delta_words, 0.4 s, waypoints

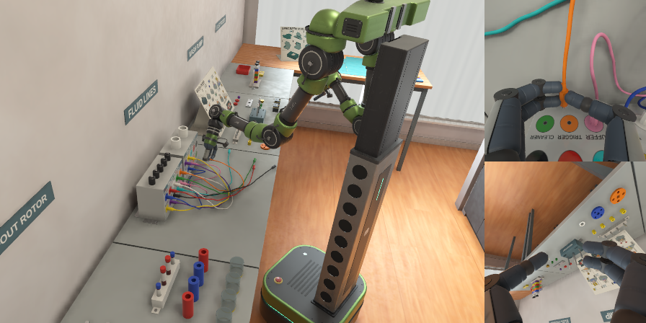R 423 808 1950, -40 88 26, -76 -16 -63, 47, tips 0 -33 130, 12 32 131, -12 31 130. L -98 999 1587, -9 100 3, -29 1 -96, 2, tips 0 8 125, 12 -12 130, -12 -12 130. Base. Camera 1895, 4 53 85, 100 -7 0

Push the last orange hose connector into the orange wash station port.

R right 0 open 1t500499500i500500500m500500500 L left 17 down 3 near 1 ccw 4 close 2t500482487i500518488m500519488
